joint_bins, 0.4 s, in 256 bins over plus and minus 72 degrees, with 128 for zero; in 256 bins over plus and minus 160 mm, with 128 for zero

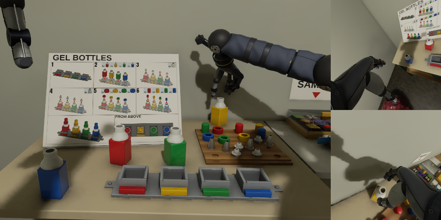R joints 68 45 -52 67 26 -105 110, 644 -501 127, 25 -5 -97, -19 -98 0, 62, tips 15 9 124, 24 85 126, 6 85 125, -10 40 66, -21 39 59. L joints 100 53 -67 111 76 -97 53, 523 226 323, 0 0 -100, -100 0 0, 96, tips 15 12 123, 21 -106 124, 4 -106 125, -13 -107 122, -28 -104 102. Torso joints 587. Base. Camera 201 323 351, 62 -72 -31, -75 -66 2

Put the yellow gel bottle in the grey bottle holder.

126 124 125 122 128 127 140 165 128 128 128 128 128 128 128 128 128 128 128 128 128 128 128 128 128 128 128 128 128 128 255 128 128 128 128 128 128 128 128 128 128 128 128 128 128 128 128 128 128 128
